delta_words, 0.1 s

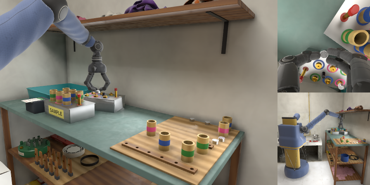R -247 227 1193, 1 100 -1, -99 1 14, 16, tips 0 -21 159, 15 18 160, -15 18 160. Base. Camera 372, 0 19 98, 100 -2 0

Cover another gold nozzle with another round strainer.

R left 34 down 5 away 44 tipaway 1 close 4t500502499i500499499m500497499 B500500500
